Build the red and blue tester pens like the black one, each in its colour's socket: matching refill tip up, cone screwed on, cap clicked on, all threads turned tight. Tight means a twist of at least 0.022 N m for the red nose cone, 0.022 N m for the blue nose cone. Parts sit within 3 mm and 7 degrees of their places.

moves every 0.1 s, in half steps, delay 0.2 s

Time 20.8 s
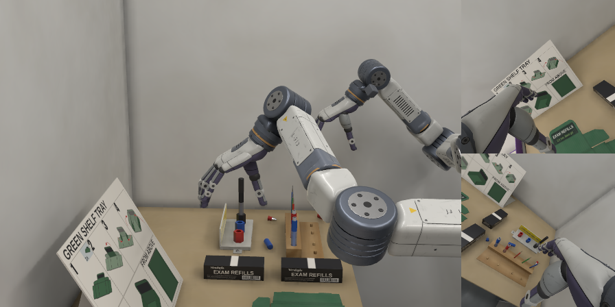C516 R569611664500600500400500507096t515488623i521606624m504606625r487607622l472604602e652617680 L503609553500600500600500493096t515512623i521394624m504394625r487393622l472396602e552593478

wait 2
Ri501500500r500489501l500498501
Ri502500500m501500500r500458494l502476507
Ri502500500m502500500r502437467l506446496
Rm502500500r503451448l507440468
Rl505463455
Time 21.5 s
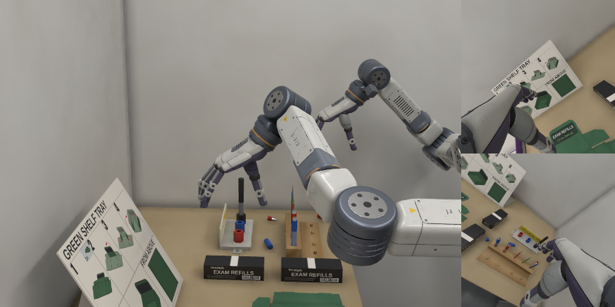C516 R569611664500600500400500507096t515488623i523605624m505606625r487575620l473588608e652617680 L503609553500600500600500493096t515512623i521394624m504394625r487393622l472396602e552593478

Rl501490466
Rl500500486
Rr500500495l500501494
B500498504
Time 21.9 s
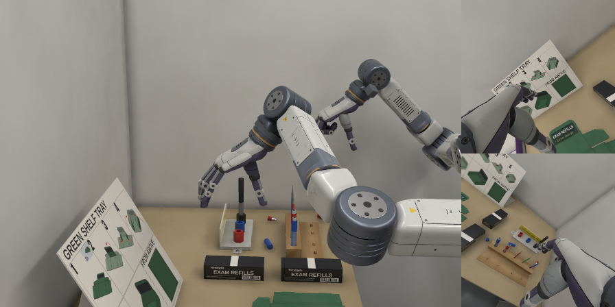C516 R569611664500600500400500507096t515488623i523606624m506606625r490540571l478538564e652617680 L503609553500600500600500493096t515512623i521394624m504394625r487393622l472396602e552593478

B500494515
B500487531
B500480547
B499475559
